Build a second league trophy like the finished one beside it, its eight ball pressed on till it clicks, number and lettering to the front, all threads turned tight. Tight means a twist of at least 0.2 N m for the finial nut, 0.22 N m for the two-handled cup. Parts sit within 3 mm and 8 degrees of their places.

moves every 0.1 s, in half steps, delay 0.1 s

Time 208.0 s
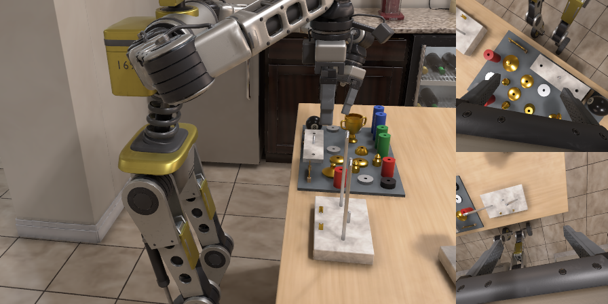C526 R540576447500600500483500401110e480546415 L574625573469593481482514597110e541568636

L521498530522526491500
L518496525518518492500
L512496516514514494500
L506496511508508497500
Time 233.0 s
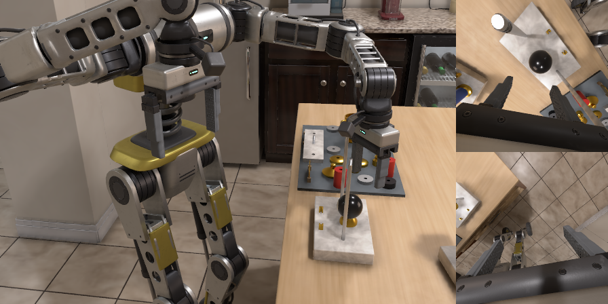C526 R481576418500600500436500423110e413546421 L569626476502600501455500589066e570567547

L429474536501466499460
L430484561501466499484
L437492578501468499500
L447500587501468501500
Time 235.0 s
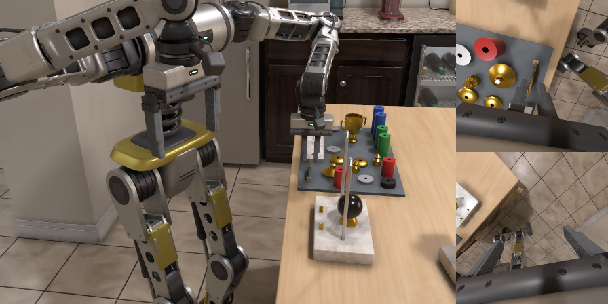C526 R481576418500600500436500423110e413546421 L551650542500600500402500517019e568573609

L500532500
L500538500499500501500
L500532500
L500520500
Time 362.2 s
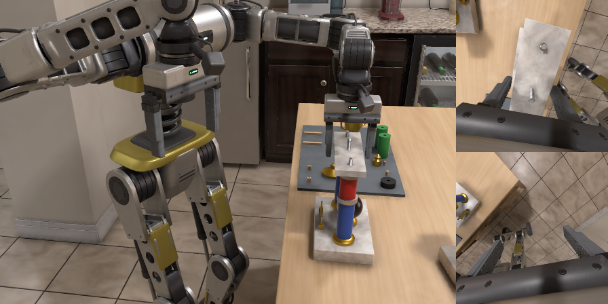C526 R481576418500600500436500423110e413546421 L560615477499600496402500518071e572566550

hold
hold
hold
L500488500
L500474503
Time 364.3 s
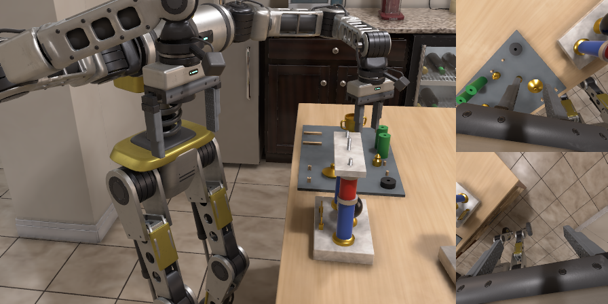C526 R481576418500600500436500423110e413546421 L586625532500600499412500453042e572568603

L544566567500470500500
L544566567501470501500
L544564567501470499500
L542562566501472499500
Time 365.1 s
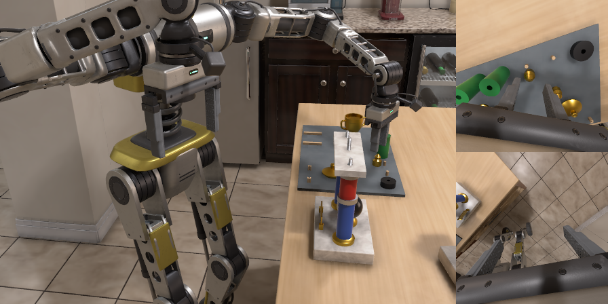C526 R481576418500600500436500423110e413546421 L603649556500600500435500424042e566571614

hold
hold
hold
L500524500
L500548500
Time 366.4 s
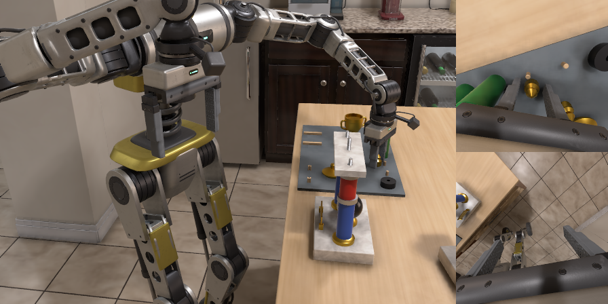C526 R481576418500600500436500423110e413546421 L603662556500600500435500424034e567575611

hold
hold
L500498500500500500482
hold
hold
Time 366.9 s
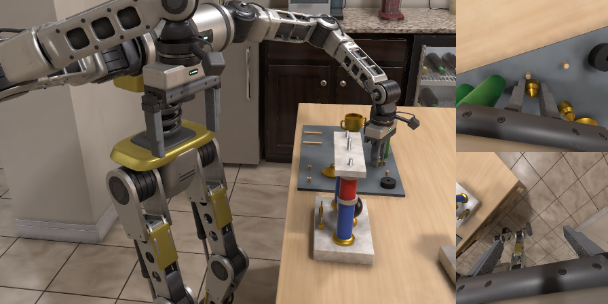C526 R481576418500600500436500423110e413546421 L603662556500600500435500424024e567575611

hold
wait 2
L500476500
L500452497500498500500
L493434480500486500500
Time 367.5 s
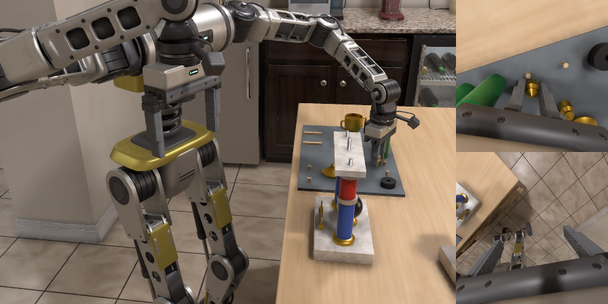C526 R481576418500600500436500423110e413546421 L603658556500600500436500424024e567574612

L486430462500474500500
L478428444500468500500
L474430433500466500500
L473430426500464500500e520488464
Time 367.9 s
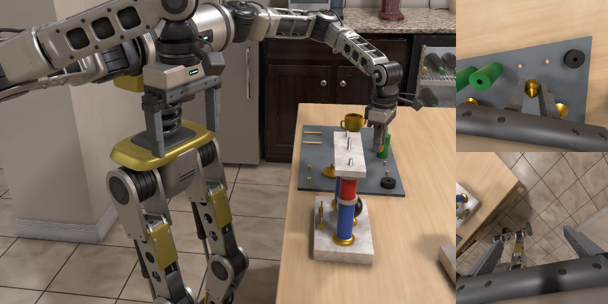C526 R481576418500600500436500423110e413546421 L599643547500600500451500413024e569571609

L471432425500464500500e522488455
L470434423500464500500e522492450
L468436422500462500500e523488440
L470436421500462500500e521486435
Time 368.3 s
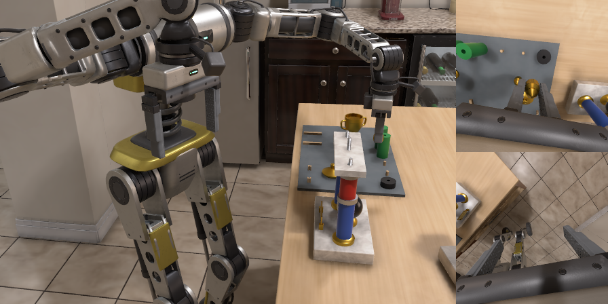C526 R481576418500600500436500423110e413546421 L593629531501600500476500403024e573569599

L471436422500464500500
L470436423500464500500
L468436422500464500500
L467438421500464500500
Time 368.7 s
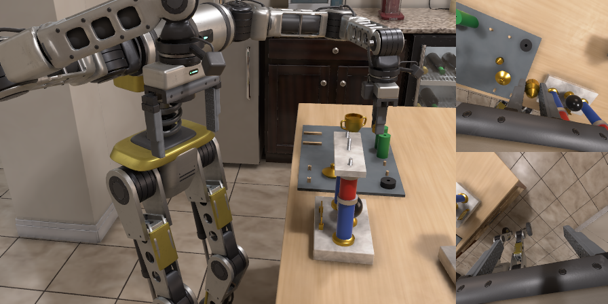C526 R481576418500600500436500423110e413546421 L586615515501600501503501400024e576565583

L465440419500464500500
L461446418499462501500
L455452418499462501500
L450460419500464500500
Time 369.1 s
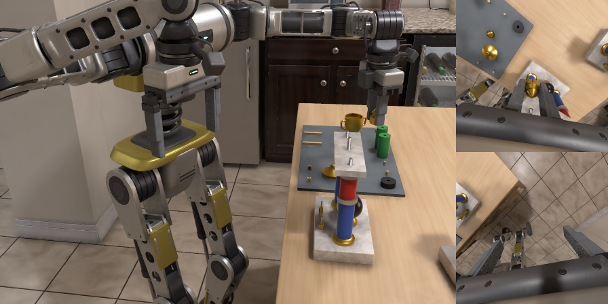C526 R481576418500600500436500423110e413546421 L578603497500600501530501405024e576561565

L447466416500464500500e481466420
L444476416499464501500e475460418
L444488416497464500500e470472418
L441506416497464500500
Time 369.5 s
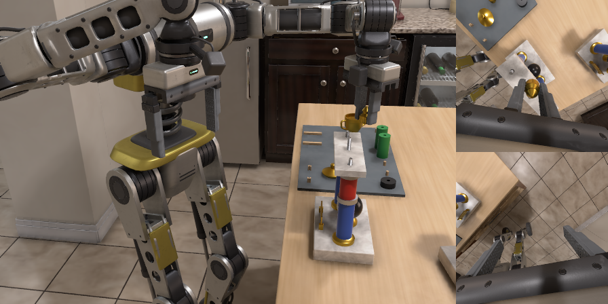C526 R481576418500600500436500423110e413546421 L566596479500600501554501416024e571554548

L441522422499464501500
L449532431500468500500
L459532447500474500500
L476520470
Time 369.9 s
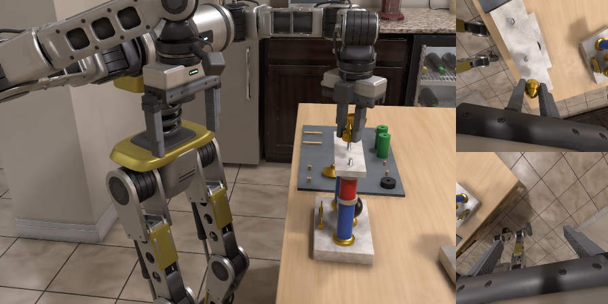C526 R481576418500600500436500423110e413546421 L554601464500600501573501432024e563556533

L493508490497496500500
hold
hold
L508500500
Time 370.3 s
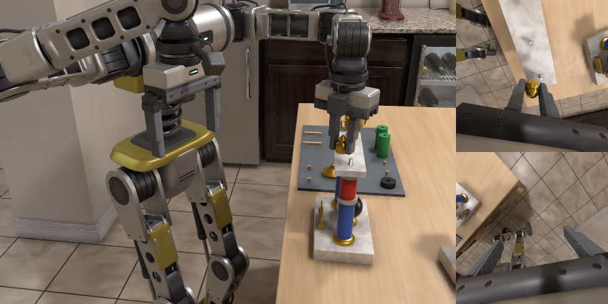C526 R481576418500600500436500423110e413546421 L553603461500600499576500435024e562556533

L518502498
L521504498
L515506498
L510508498
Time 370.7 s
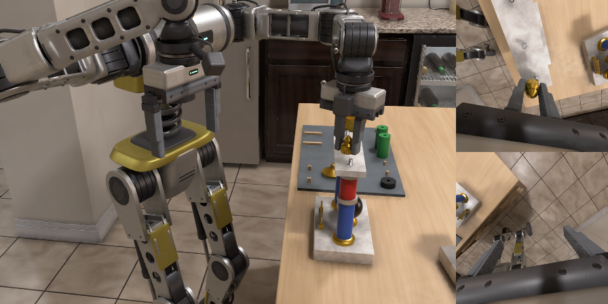C526 R481576418500600500436500423110e413546421 L556603461499600500576500435024e562557533

L507510498501500499500
L504510498
L503512500
L501512501
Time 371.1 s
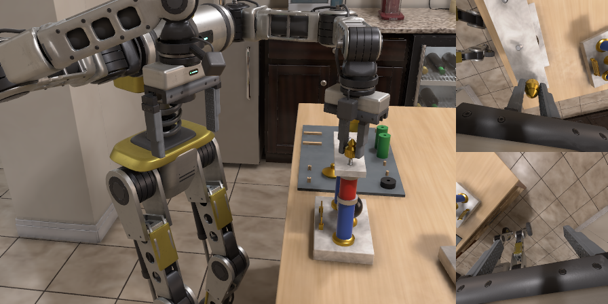C526 R481576418500600500436500423110e413546421 L557605460500600500576500435024e562558532

L501512501
hold
hold
hold
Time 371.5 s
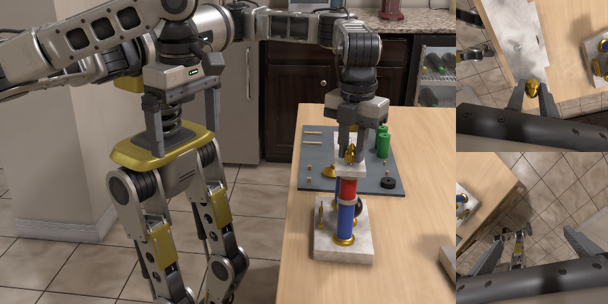C526 R481576418500600500436500423110e413546421 L557607460500600500576500435024e562559532

L500504500
L500508500500508500500
L501508501500546500500
L501502501500586500500
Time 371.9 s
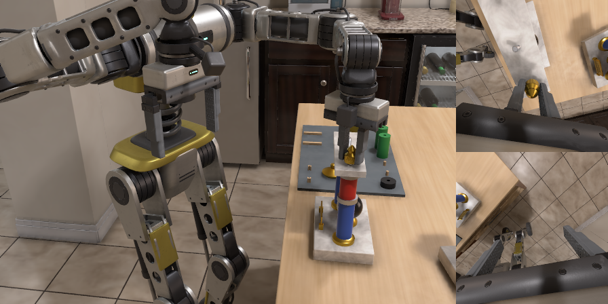C526 R481576418500600500436500423110e413546421 L557608460500600500566500425024e562559532

L501500501500608500500
L501500501500612500500
L501500501500614500500
L501500501500614500500
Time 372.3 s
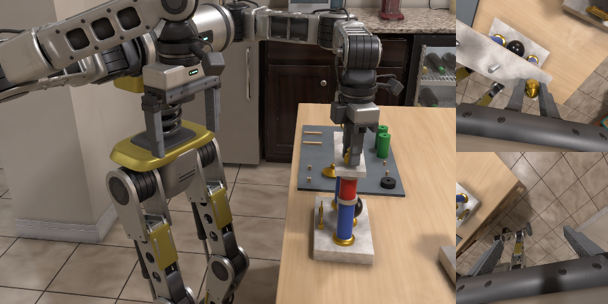C526 R481576418500600500436500423110e413546421 L557608460500600500492500400024e562559532

L501500501500612500500
L501500501500612500500
L501500501500614500500
L501500501500614500500
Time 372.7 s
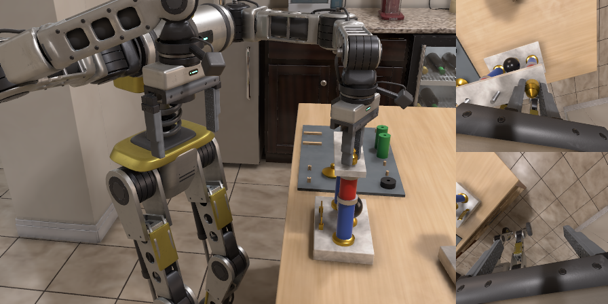C526 R481576418500600500436500423110e413546421 L557609460500600500422500438024e562559532

L501500501500614500500
L501500501500614500500
L501500501500612500500
L501500501500612500500
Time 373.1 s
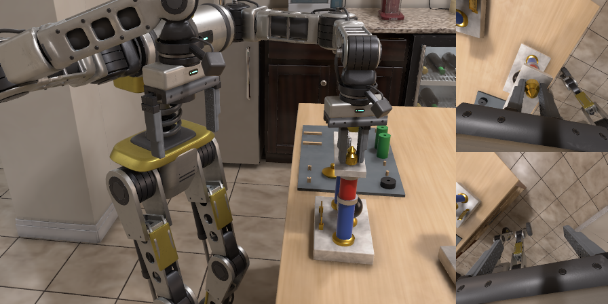C526 R481576418500600500436500423110e413546421 L557609460500600500401500516024e562559532

L501500501500614500500
L500500500500614500500
L500500500500612500500
L500500500500612500500
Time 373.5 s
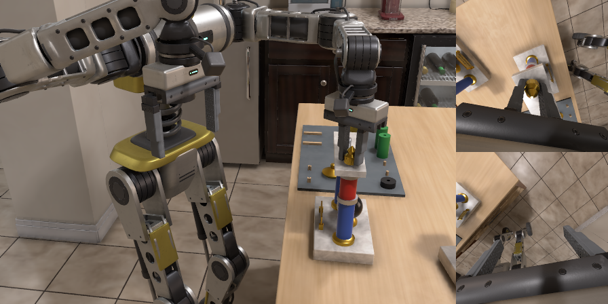C526 R481576418500600500436500423110e413546421 L557609460500600500445500584024e562559532

L500500500500612500500
L500500500500612500500
L500500500500612500500
L500500500500612500500
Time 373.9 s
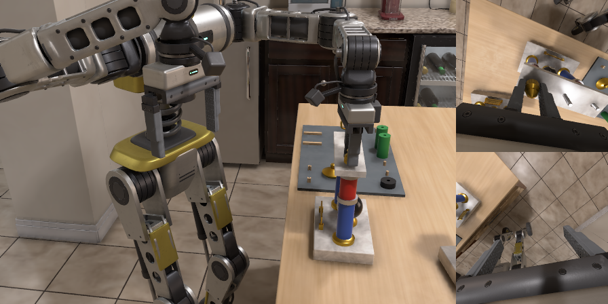C526 R481576418500600500436500423110e413546421 L557609460500600500524500597024e562559532

L500500500500612500500
L500500503500612500500
L500500503500612500500
L499500501500606500500
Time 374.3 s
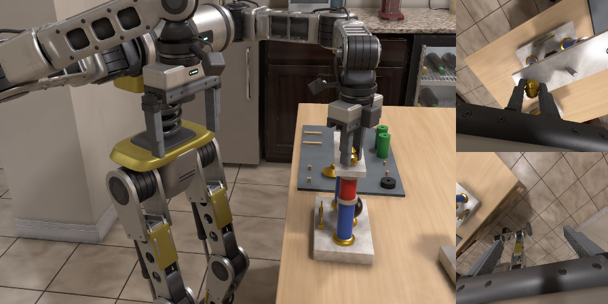C526 R481576418500600500436500423110e413546421 L557609460500600500588500548024e562558533

L500500500500568500500
hold
hold
hold
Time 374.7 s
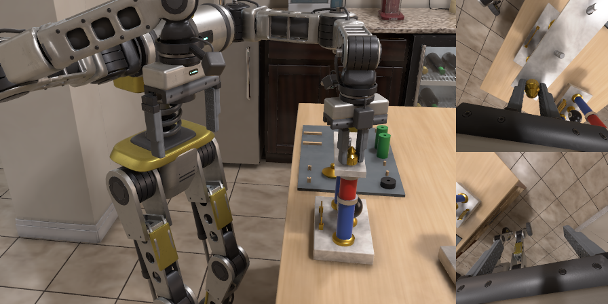C526 R481576418500600500436500423110e413546421 L557609460500600500598500520024e562558532

L500500503500456500510
L500500503500412500500
L500500500500394500500
L500500497500394500500
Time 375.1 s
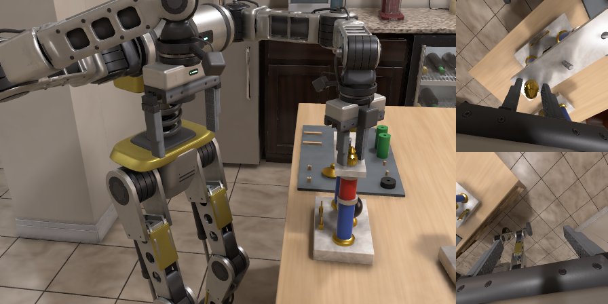C526 R481576418500600500436500423110e413546421 L557609461500600500576500565034e562558533

L500500500500394500500
L500500500500392500500
L500500500500392500500
L500500500500392500500
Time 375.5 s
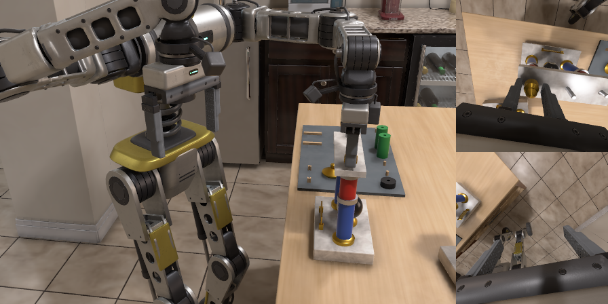C526 R481576418500600500436500423110e413546421 L557609461500600500507500600034e562558532

L500500500500392500500
L500500500500394500500
L500500500500394500500
L500500500500392500500
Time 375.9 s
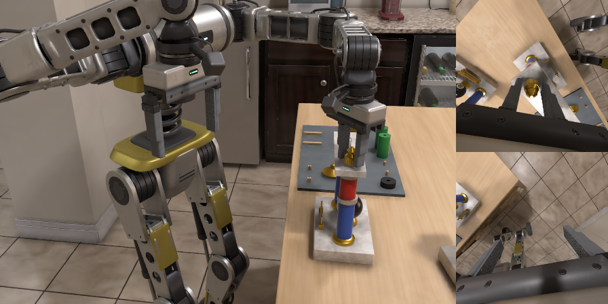C526 R481576418500600500436500423110e413546421 L557609461500600500434500575034e562558532

L500500500500392500500
L500500500500394500500
L500500500500394500500
L500500500500392500500
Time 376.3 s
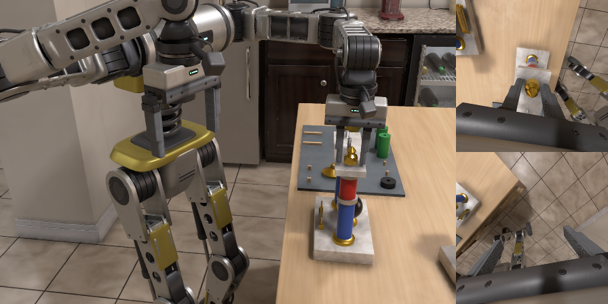C526 R481576418500600500436500423110e413546421 L557609461500600501400500506034e562558532

L500500500500392500500
L500500500500392500500
L500500500500392500500
L500500500500394500500
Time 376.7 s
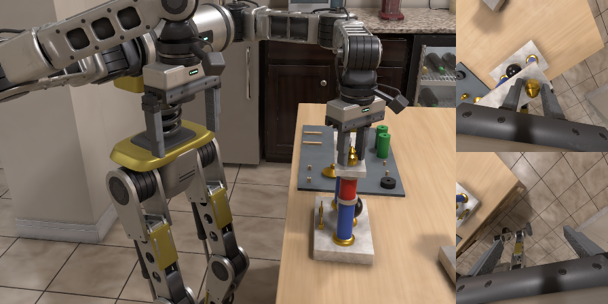C526 R481576418500600500436500423110e413546421 L557609461500600500426500433034e562559532

L500498500501394499500
L500498500501392499500
L500500500500392500500
L500500500500394500500
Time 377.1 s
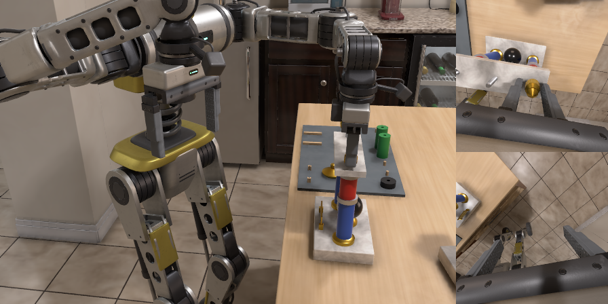C526 R481576418500600500436500423110e413546421 L557608461500600500496500400034e562558532

L500500500500394500500
L499500499500392500500
L500500500500392500500
L500500500500400500500
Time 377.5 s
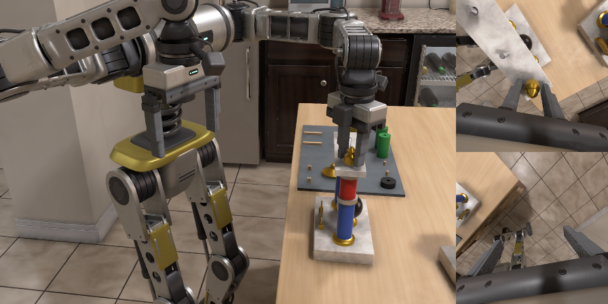C526 R481576418500600500436500423110e413546421 L557608460500600500568500427034e562558532

L500500500500436500500
hold
hold
hold
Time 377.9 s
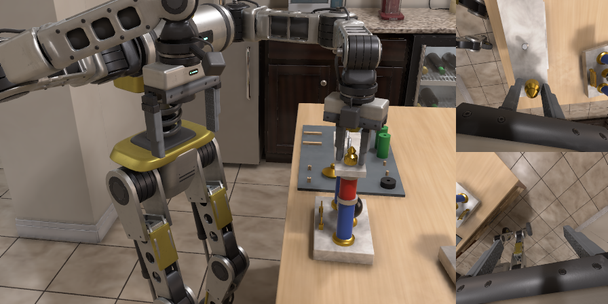C526 R481576418500600500436500423110e413546421 L557608460500600500586500449034e562558532

L500500500500544500480
L500500500500588500500
L500500500500606500500
L500500500500608500500
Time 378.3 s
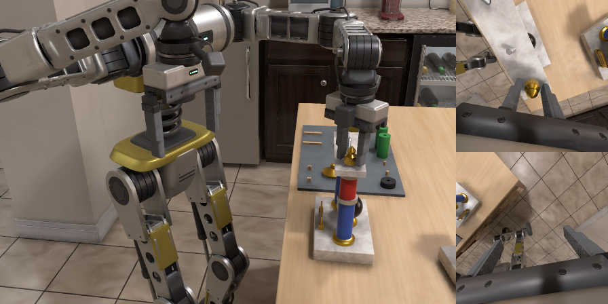C526 R481576418500600500436500423110e413546421 L557609460500600500550500413034e562558532

L500500500500608500500
L500500500500606500500
L500500500500606500500
L500500500500608500500
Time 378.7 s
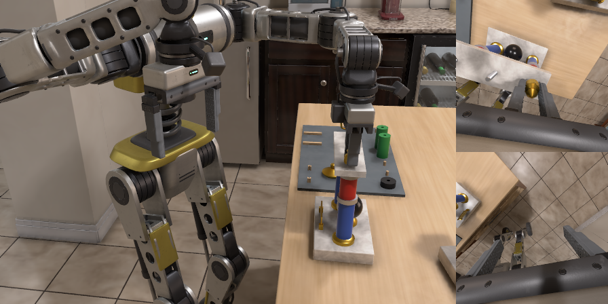C526 R481576418500600500436500423110e413546421 L557609460500600500473500404023e562558532

L500500500500608500500
L500500500500608500500
L501500501500608500500
L501500501500608500500
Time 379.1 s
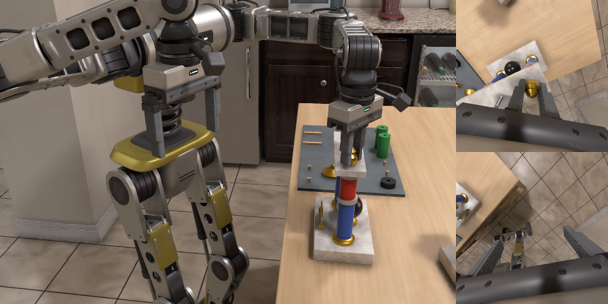C526 R481576418500600500436500423110e413546421 L557609460500600501412500452023e562558532

L501500501500606500500
L501500501500606500500
L501500501500608500500
L501500501500608500500
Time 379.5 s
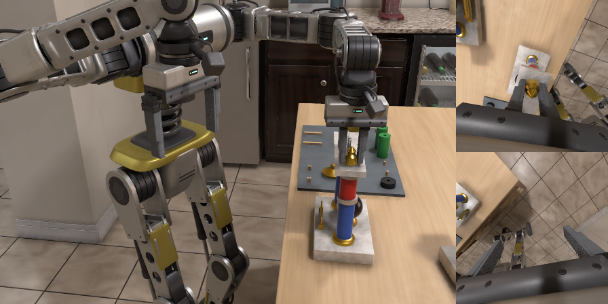C526 R481576418500600500436500423110e413546421 L557609460500600500404500528023e562558532

L501500501500608500500
L501500501500608500500
L501500501500608500500
L501500501500606500500
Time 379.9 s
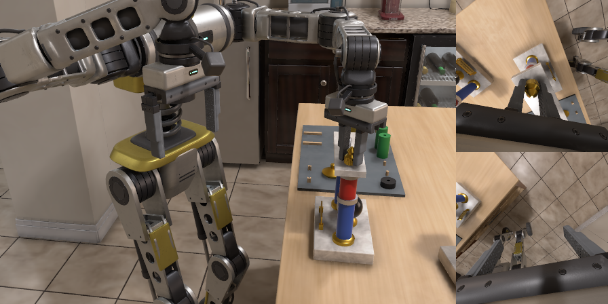C526 R481576418500600500436500423110e413546421 L557609460501600500453500588023e562558532

L501500501500606500500
L501500501500608500500
L501500501500608500500
L501500501500608500500
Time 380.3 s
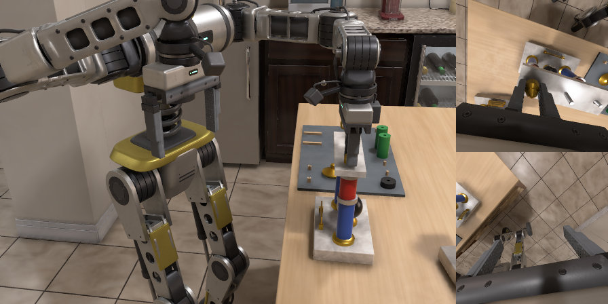C526 R481576418500600500436500423110e413546421 L557609460500600500530500595023e562558532

L501500501500608500500
L501500501500608500500
L500500500500606500500
L500500500500600500500
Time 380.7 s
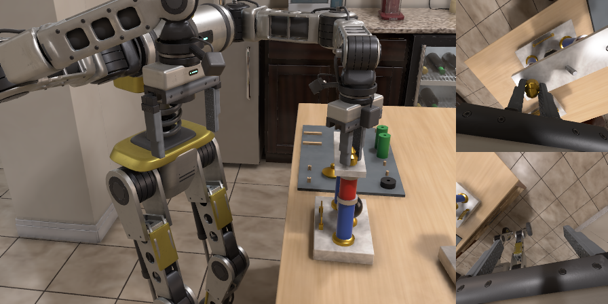C526 R481576418500600500436500423110e413546421 L557609460500600500589500546023e562558533

L500500500500564500500
L500500500500524500500
hold
hold
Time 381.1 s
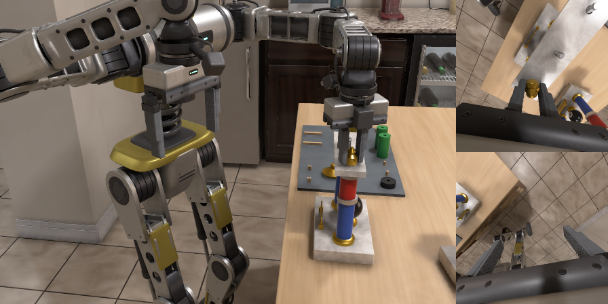C526 R481576418500600500436500423110e413546421 L557609460500600500598500519023e562558533

L500500500500456500511
L500500500500412500500
L500500500500394500500
L500500500500392500500
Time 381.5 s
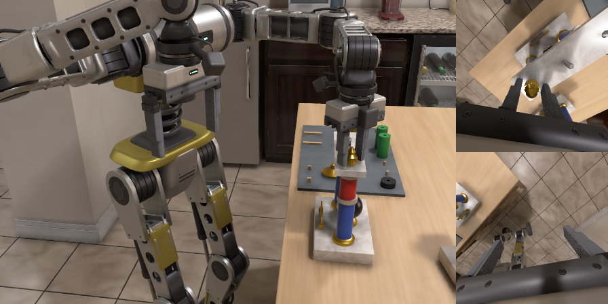C526 R481576418500600500436500423110e413546421 L557609460500600500576500565034e562558533

L500500500500392500500
L500500500500394500500
L500500500500394500500
L500500500500392500500
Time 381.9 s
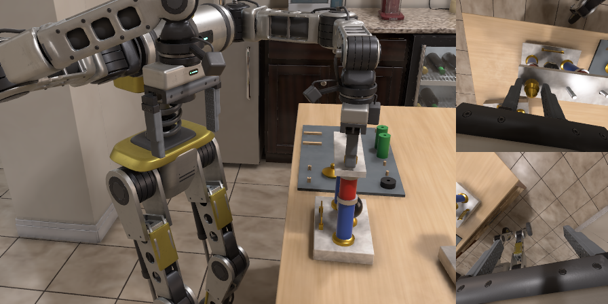C526 R481576418500600500436500423110e413546421 L557609460501600500508500600034e562558532

L500500500500392500500
L500500500500392500500
L500500500500392500500
L500500500500392500500
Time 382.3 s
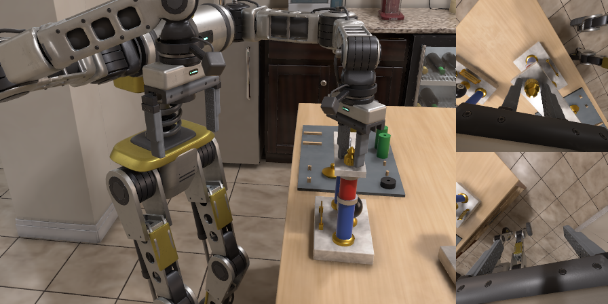C526 R481576418500600500436500423110e413546421 L557609460501600500434500575034e562558532

L500500500500394500500
L500500500500394500500
L500500500500392500500
L500500500500392500500
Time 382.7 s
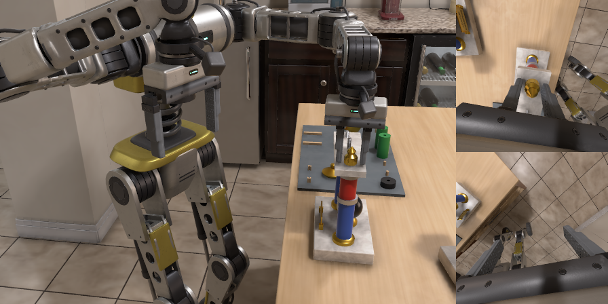C526 R481576418500600500436500423110e413546421 L557609460500600501400500506034e562558532

L500500500499392499500
L500500500500392500500
L500500500500392500500
L500500500500394500500
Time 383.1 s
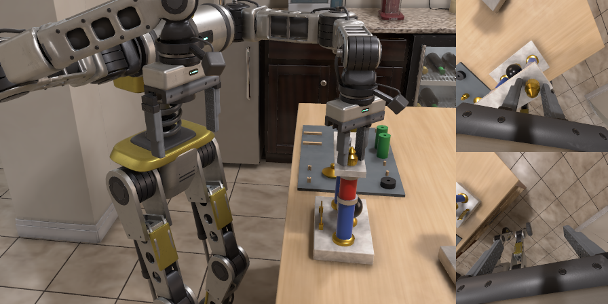C526 R481576418500600500436500423110e413546421 L557609460500600501426500433034e562558532

L500500500500394500500
L500500500500392500500
L500500500500392500500
L500500500500392500500
